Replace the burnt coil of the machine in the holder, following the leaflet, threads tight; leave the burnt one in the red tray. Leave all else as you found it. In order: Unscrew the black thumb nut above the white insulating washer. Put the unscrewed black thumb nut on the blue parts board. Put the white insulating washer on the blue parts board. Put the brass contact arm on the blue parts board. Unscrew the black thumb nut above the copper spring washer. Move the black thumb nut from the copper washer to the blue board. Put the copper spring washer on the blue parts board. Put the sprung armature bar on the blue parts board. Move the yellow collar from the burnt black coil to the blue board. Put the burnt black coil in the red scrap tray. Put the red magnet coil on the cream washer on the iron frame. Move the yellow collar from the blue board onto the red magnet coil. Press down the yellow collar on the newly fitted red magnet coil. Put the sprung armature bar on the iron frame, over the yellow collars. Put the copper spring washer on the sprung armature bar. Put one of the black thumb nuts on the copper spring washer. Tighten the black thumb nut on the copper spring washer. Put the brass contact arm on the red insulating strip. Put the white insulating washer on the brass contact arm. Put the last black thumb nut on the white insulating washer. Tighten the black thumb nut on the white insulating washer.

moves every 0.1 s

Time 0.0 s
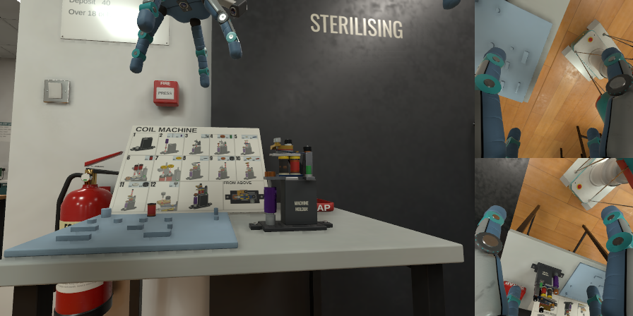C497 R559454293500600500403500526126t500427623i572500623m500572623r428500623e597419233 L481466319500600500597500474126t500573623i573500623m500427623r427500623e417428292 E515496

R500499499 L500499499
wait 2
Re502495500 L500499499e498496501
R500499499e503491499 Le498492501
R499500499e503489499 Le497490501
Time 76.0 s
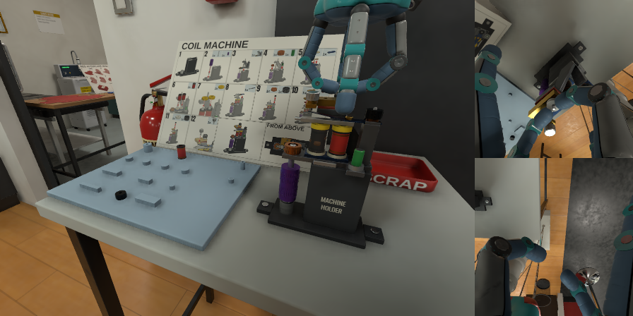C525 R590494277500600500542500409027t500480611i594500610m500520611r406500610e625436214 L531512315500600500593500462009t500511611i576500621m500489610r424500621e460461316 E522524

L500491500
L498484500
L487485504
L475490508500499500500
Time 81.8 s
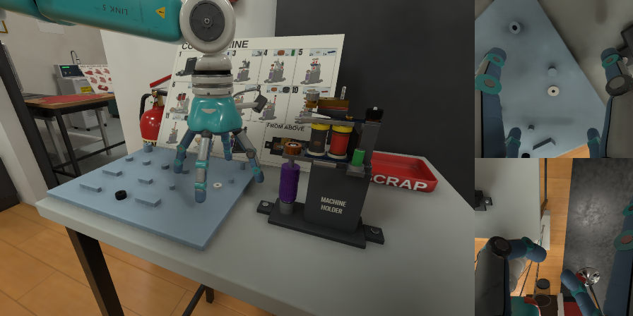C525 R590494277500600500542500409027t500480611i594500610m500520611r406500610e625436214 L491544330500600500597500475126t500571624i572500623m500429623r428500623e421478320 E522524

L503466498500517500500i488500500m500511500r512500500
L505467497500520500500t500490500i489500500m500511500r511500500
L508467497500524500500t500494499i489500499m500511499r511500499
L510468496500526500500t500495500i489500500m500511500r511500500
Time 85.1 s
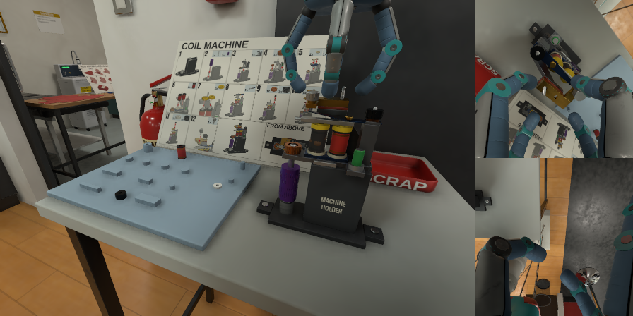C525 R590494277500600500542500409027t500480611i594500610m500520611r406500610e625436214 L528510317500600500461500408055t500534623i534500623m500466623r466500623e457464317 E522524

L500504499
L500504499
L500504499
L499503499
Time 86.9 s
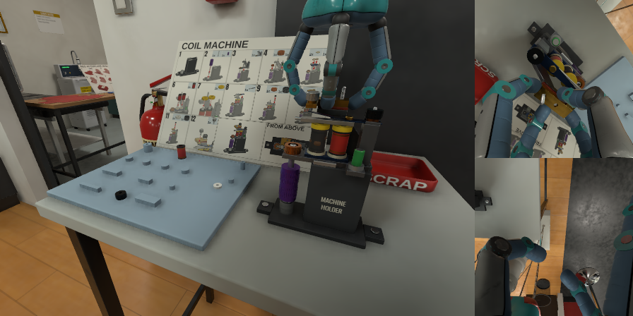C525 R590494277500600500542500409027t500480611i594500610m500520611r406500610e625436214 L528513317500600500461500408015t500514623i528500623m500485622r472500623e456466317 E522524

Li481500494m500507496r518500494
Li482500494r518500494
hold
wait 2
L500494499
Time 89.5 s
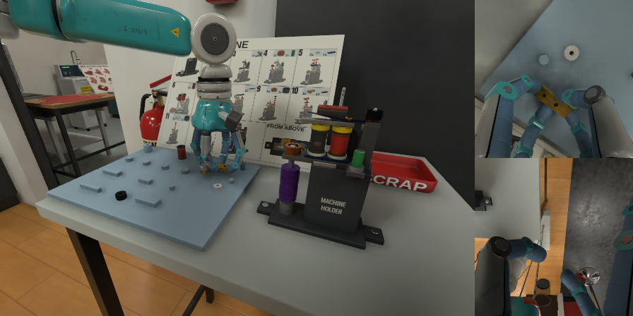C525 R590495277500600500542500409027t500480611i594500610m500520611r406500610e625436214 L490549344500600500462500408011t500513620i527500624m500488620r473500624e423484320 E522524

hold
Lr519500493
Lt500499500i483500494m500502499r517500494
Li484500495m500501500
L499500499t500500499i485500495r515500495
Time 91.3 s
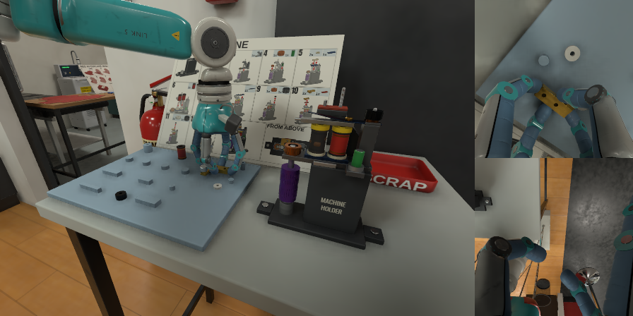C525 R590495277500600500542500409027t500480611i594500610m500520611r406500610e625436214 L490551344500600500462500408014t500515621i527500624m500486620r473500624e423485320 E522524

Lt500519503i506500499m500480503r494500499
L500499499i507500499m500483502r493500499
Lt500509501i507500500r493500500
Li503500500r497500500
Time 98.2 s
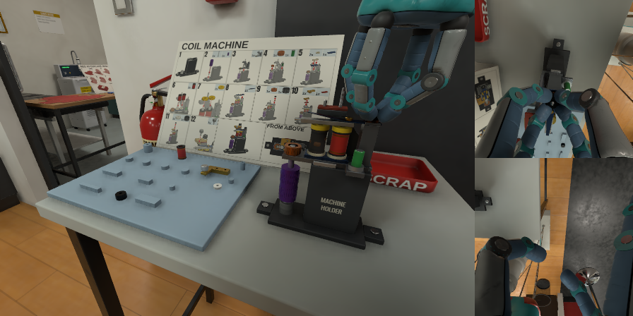C525 R590495277500600500542500409027t500480611i594500610m500520611r406500610e625436214 L537515306496600507558508419009t500510622i512500621m500488622r490500622e468463312 E522524

L500498500503446497500
L500498500503445497500
L499498500503446496500
L499498500503446496500t500485490i481500489
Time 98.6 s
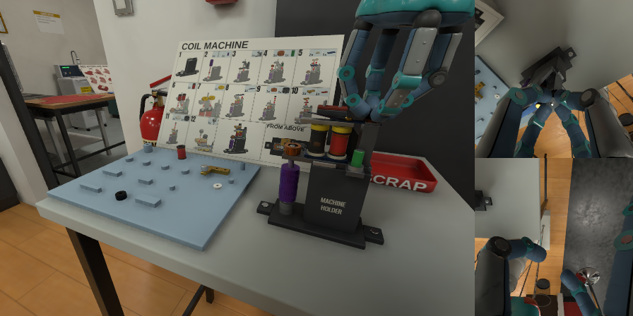C525 R590495277500600500542500409027t500480611i594500610m500520611r406500610e625436214 L537515307496600507599505487009t500510622i512500621m500488622r490500621e468461312 E522524

L499498500502446497500e500491498
L499498500502446497500
L499498500503446497500i480500487r521500486
L499498500503446497500
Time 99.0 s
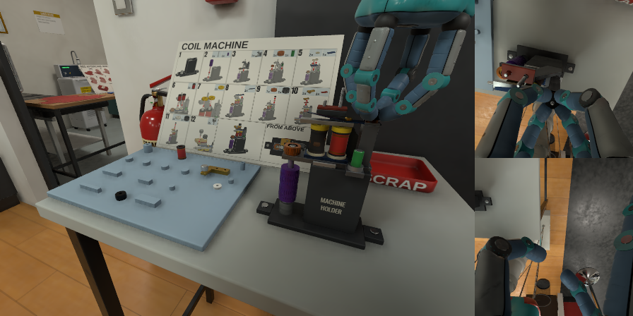C525 R590495277500600500542500409027t500480611i594500610m500520611r406500610e625436214 L537514307496600507583500555009t500510622i513500622m500488622r490500621e468458311 E522524

L499498500503446497500
L498498500503446497500
L498498500502445496500
L498498499502446496500
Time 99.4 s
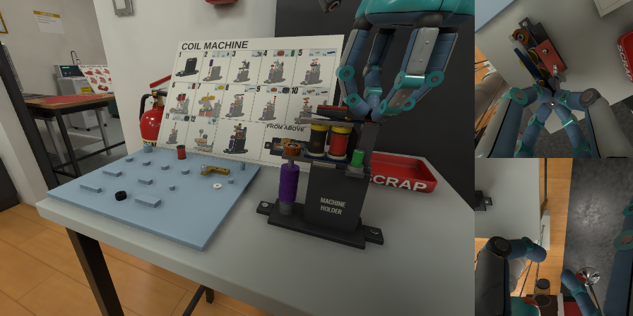C525 R590495277500600500542500409027t500480611i594500610m500520611r406500610e625436214 L537514307496600507506493600009t500510622i512500622m500488622r490500621e468456311 E522524

L498498499503446497500
L499498499503446497500
L499498499502446497500
L499498499502446496500
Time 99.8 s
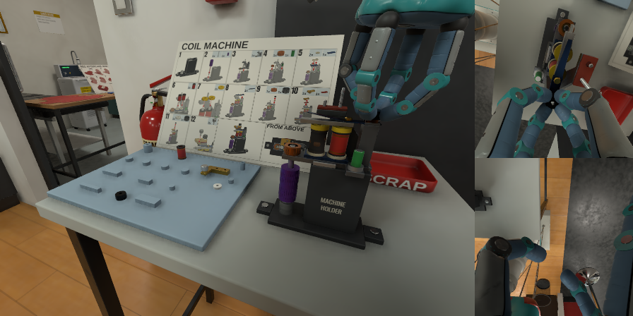C525 R590495277500600500542500409027t500480611i594500610m500520611r406500610e625436214 L537514307496600507431492572009t500510622i512500621m500488622r490500621e468453310 E522524

L499499499502458497500
L499498499501480499500
L499498499500495500500
hold
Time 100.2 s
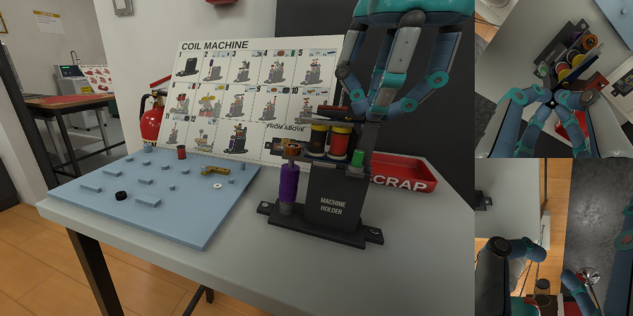C525 R590495277500600500542500409027t500480611i594500610m500520611r406500610e625436214 L537514307496600507409493541009t500510622i512500621m500488622r490500621e468452309 E522524

hold
hold
L499499499500501500500t500488493i485500491m499517490r516500490
L499498499500502500500t500496498i495500498m500506497r506500497
L499498499500503500500t500501500i501500500m500499500r499500500
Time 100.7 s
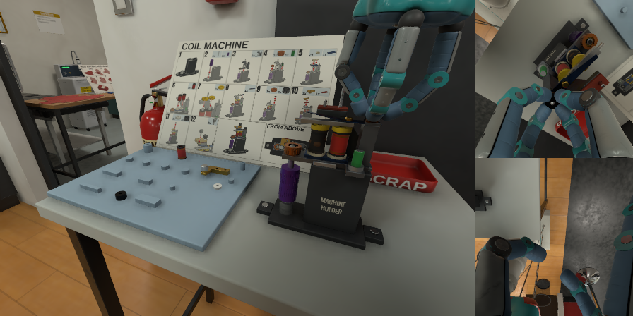C525 R590495277500600500542500409027t500480611i594500610m500520611r406500610e625436214 L537514307496600507410493543010t500511622i513500622m500487622r489500622e468452309 E522524

L500497499500505501500t500502500i502500500m500498500r498500500
L500496499500507501500t500503500i503500500m500497500r497500500
L500494499500509500500
L499492499500513501500m500499500
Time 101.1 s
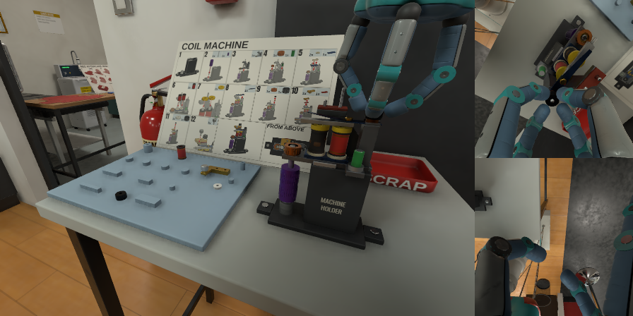C525 R590495277500600500542500409027t500480611i594500610m500520611r406500610e625436214 L537513307496600507416492554016t500514622i516500622m500484622r486500622e468451309 E522524

L499492499499520501500t500503500r498500500
L500494499498534502500i501500501m500499501r497500501
L500497499498547503500t500503501i501500501r497500501
L500499498498552503500i501500501m500499501
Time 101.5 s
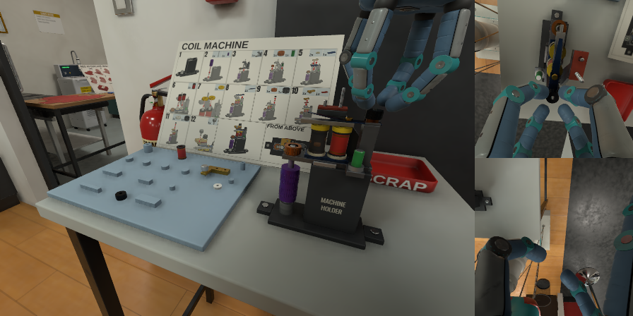C525 R590495277500600500542500409027t500480611i594500610m500520611r406500610e625436214 L537511307496600507458492590020t500517623i517500623m500483623r484500623e468452310 E522524

L500499499498553503500m500499500
L500499499498554504500
L500499499498554504500r499500500
L500499499498553503500
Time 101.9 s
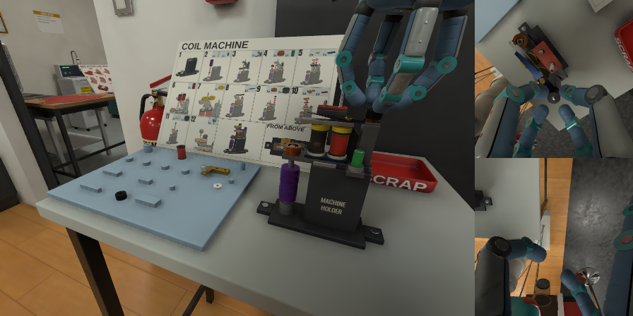C525 R590495277500600500542500409027t500480611i594500610m500520611r406500610e625436214 L537511307495600507537495593022t500518623i517500623m500482623r483500623e468455310 E522524

L500498498498553503500
L499498499498553503500
L500499499498552503500
L500499499498553504500
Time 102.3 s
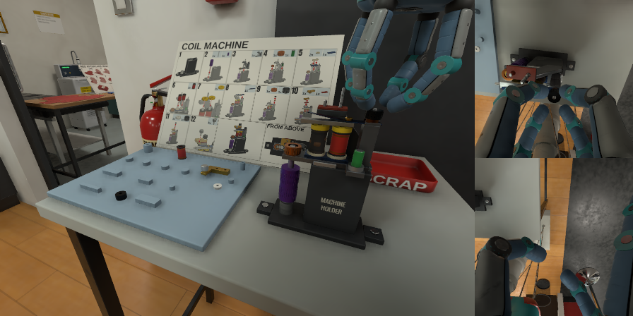C525 R590495277500600500542500409027t500480611i594500610m500520611r406500610e625436214 L537511307496600507592501538022t500518623i517500623m500482623r482500623e468458311 E522524

L499499499498553504500
L499498499498553503500
L500498499497553503500
L500499499498553504500
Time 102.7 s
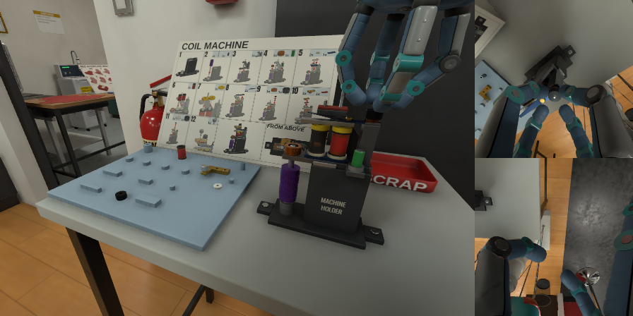C525 R590495277500600500542500409027t500480611i594500610m500520611r406500610e625436214 L537511307496600507592507461022t500518623i517500623m500482623r482500623e468460312 E522524

L500499499498553504500
L499498499498553503500
L499499499497553503500
L500499499497553504500
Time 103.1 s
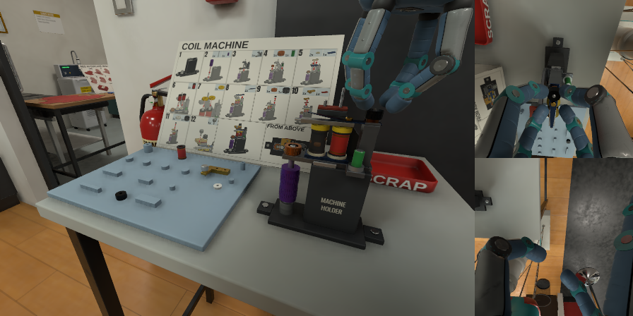C525 R590495277500600500542500409027t500480611i594500610m500520611r406500610e625436214 L537511307495600507535508407022t500518623i517500623m500482623r482500623e468461312 E522524

L500498499498554503500
L500498499498553503500
L499499500498553503500
L499499499498553504500
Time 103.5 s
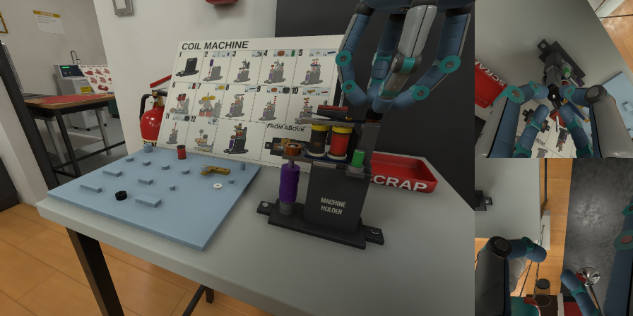C525 R590495277500600500542500409027t500480611i594500610m500520611r406500610e625436214 L537511307496600507456505410022t500518623i517500623m500482623r482500623e468463312 E522524

L500499499498553504500
L500499499498553503500
L500499499498553503500
L499500500498553504500
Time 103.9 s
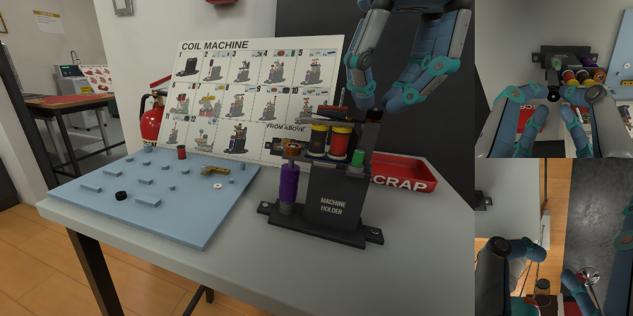C525 R590495277500600500542500409027t500480611i594500610m500520611r406500610e625436214 L537512307496600508405498469022t500518623i517500623m500482623r482500623e468464312 E522524

L500502499498550504500
L500505499498531502500
L499506499499511500500
L499504499500502500500
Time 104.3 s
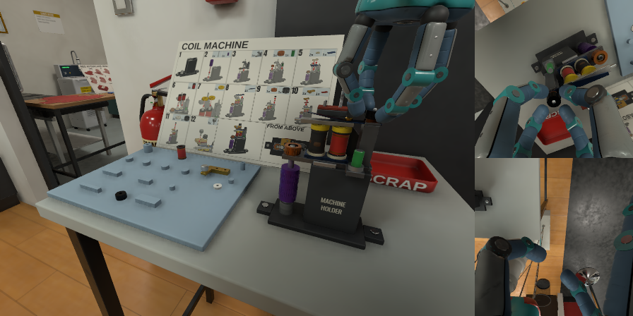C525 R590495277500600500542500409027t500480611i594500610m500520611r406500610e625436214 L537514307496600507400495506022t500518623i517500623m500482623r482500623e468466313 E522524

hold
hold
hold
L500499499500497500500t500495500i496500500m500503500r503500500
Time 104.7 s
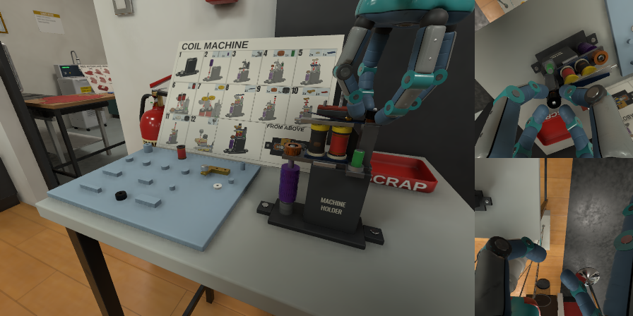C525 R590495277500600500542500409027t500480611i594500610m500520611r406500610e625436214 L537514307496600507400495506021t500517623i517500623m500482623r482500623e468466313 E522524

L500499499501493500500i495500500m500504500r504500500
L500498499501487499500t500495500i495500500r504500500
L499498499501480498500t500499500i496500500m500504500r504500500
L499499499501466497500t500497498i497500498m500502499r502500499
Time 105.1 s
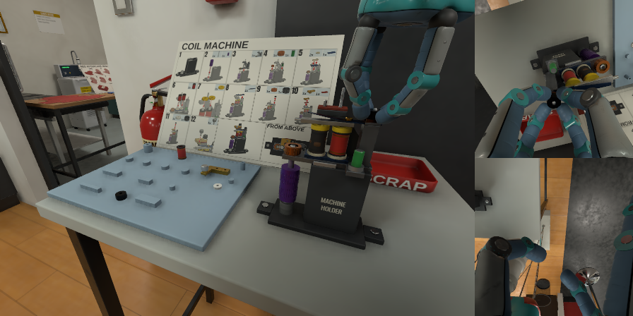C525 R590495277500600500542500409027t500480611i594500610m500520611r406500610e625436214 L537514307496600507402497480014t500513624i513500624m500486623r486500623e468466313 E522524

L500499499502453497500t500493496i492500495m500507496r507500496
L500499499502447497500t500494497i493500496m500506496
L500498499502446497500i493500496m500506496r507500496
L500497500503446496500t500494497i492500496m500507496r508500496
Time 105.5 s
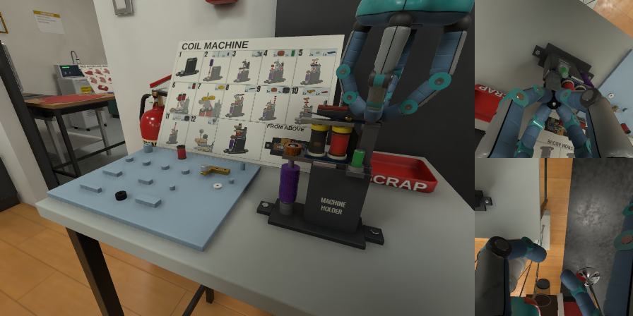C525 R590495277500600500542500409027t500480611i594500610m500520611r406500610e625436214 L537515307495600507445503417011t500512623i512500622m500487622r487500622e468465312 E522524

L500498499503446496500t500493496i491500495m500509495r509500495
L500498499503446496500t500492496i489500495m500510495r511500495
L500497500502446497500t500491496i488500494m500512495r512500494
L500497500502446497500m500512494
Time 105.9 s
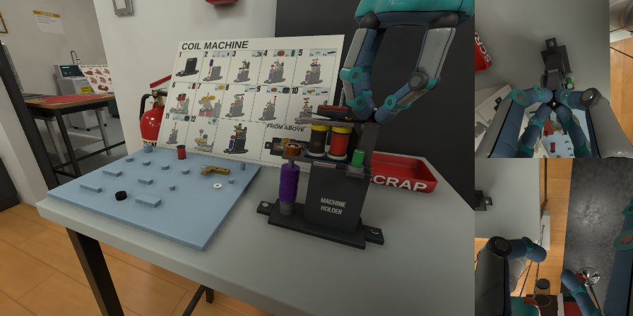C525 R590495277500600500542500409027t500480611i594500610m500520611r406500610e625436214 L537514307495600507523508403010t500511623i511500622m500488622r488500622e468464312 E522524

L499498499503446496500
L499498499503446496500
L499498499502446497500
L500498499502446497500
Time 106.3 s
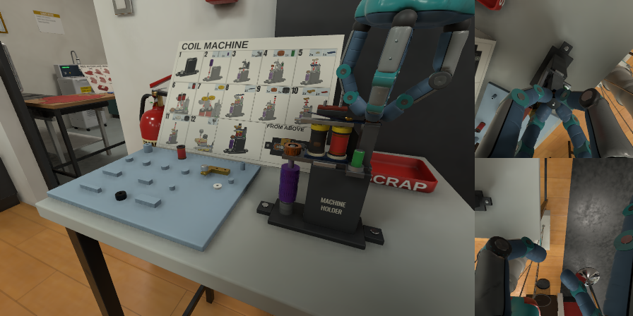C525 R590495277500600500542500409027t500480611i594500610m500520611r406500610e625436214 L537514307495600507586507450010t500511623i512500622m500488622r488500622e468463312 E522524

L500498499503446497500
L499498499503446496500
L499498499503447496500
L499498499502446497500
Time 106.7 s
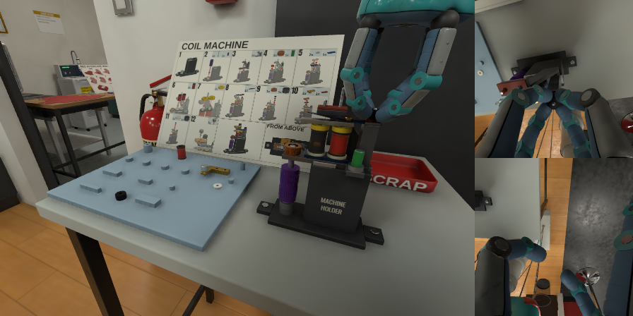C525 R590495277500600500542500409027t500480611i594500610m500520611r406500610e625436214 L537514307496600507596502528010t500511623i512500622m500488622r488500622e468461312 E522524

L500498499502446497500
L500498499503446497500
L500498499503446496500
L500498499503446496500
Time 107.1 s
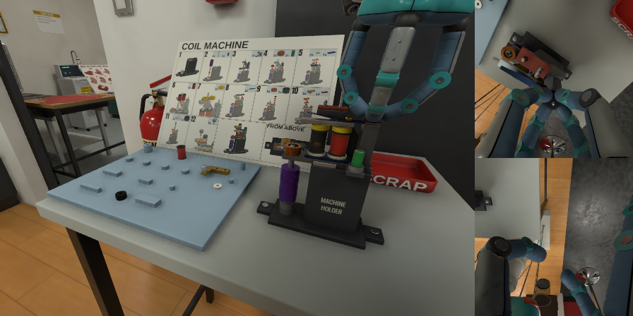C525 R590495277500600500542500409027t500480611i594500610m500520611r406500610e625436214 L537514307496600507545495589010t500511623i512500622m500488622r488500622e468459311 E522524

L500498499502446497500
L500498499502446497500t500491495i487499493r510499495
L500498499503447497500
L500498499503446496500
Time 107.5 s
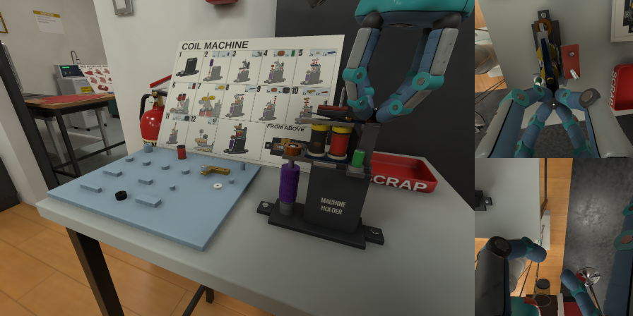C525 R590495277500600500542500409027t500480611i594500610m500520611r406500610e625436214 L537514307495600507466491594010t500511623i512500622m500488622r488500622e468457311 E522524

L500498499503446496500
L500498499502446496500
L500498499502450497500
L500498499501469498500
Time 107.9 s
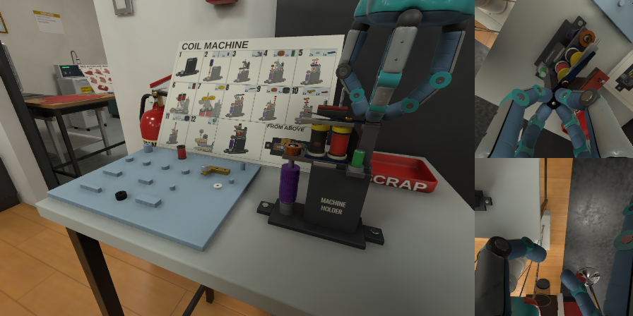C525 R590495277500600500542500409027t500480611i594500610m500520611r406500610e625436214 L537514307496600507411493545010t500511623i512500622m500488622r488500622e468455310 E522524

L500499499501489499500
hold
hold
L500498500500501500500t500493496i491499495m500508496r508499496
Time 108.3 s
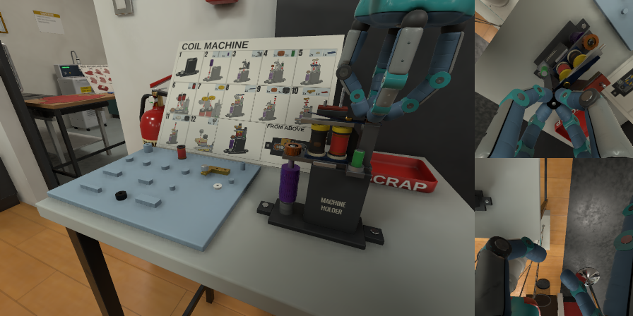C525 R590495277500600500542500409027t500480611i594500610m500520611r406500610e625436214 L537514307496600508409493541010t500511623i511500622m500488622r488500622e468454310 E522524

L500498500500502500500t500498499i497500499m500503499r503500499
L500498499500503500500t500501500i501500500m500499500r499500500
L500497499500505501500t500502500i502500500m500498500r498500500
L500496500499507501500t500503500i503500500m500497500r497500500
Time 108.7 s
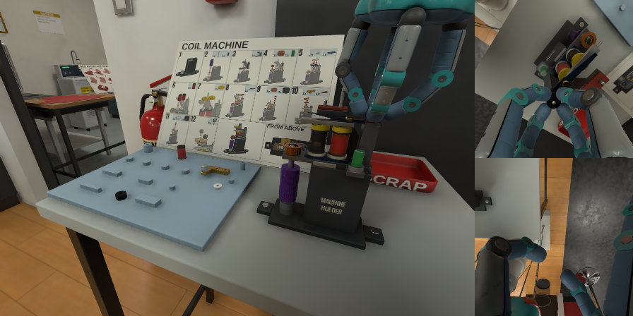C525 R590495277500600500542500409027t500480611i594500610m500520611r406500610e625436214 L537514307496600507412493547014t500514623i514500623m500486622r486500622e468454310 E522524

L500494499499509501500t500503500m500497500r497500500
L499492499500514501500i502500500m500498500r498500500
L499492499500520501500t500502500i502500500
L499495499498533502500t500502500i502500500m500499501r499500501
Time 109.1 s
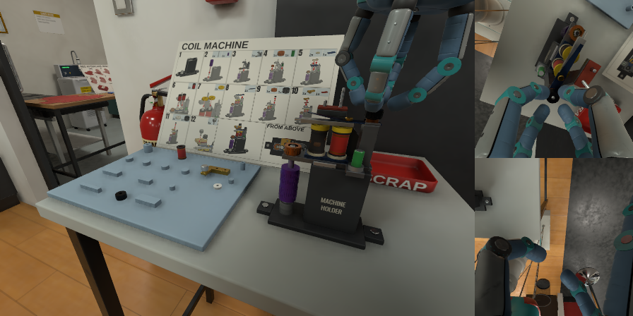C525 R590495277500600500542500409027t500480611i594500610m500520611r406500610e625436214 L537511307496600508427492568019t500516623i516500623m500484622r484500622e468454310 E522524

L500498499498546503500
L500499500498552503500m500499501r498500501
L500498499498554503500i501500500m500499500r499500500
L499498499498553504500m500499500
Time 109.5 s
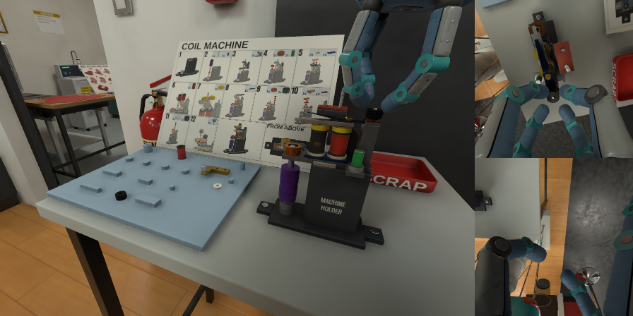C525 R590495277500600500542500409027t500480611i594500610m500520611r406500610e625436214 L537511307496600507497493600021t500518623i517500623m500483623r483500623e468456311 E522524

L499499499498553504500
L500499499498553503500
L500499499498553503500
L500499499498554504500
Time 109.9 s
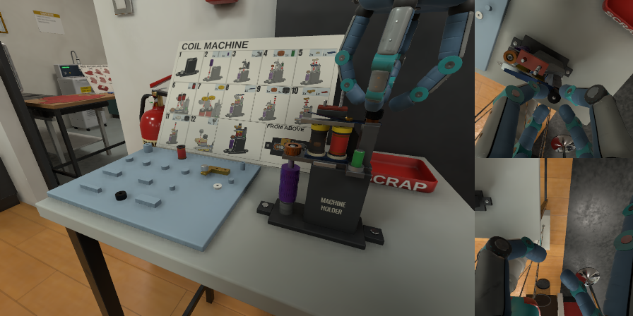C525 R590495277500600500542500409027t500480611i594500610m500520611r406500610e625436214 L537511307496600508570498571022t500518623i518500623m500482623r482500623e468458311 E522524

L500498499498553504500
L500498499497553503500
L499499499497553503500
L499499499498554503500
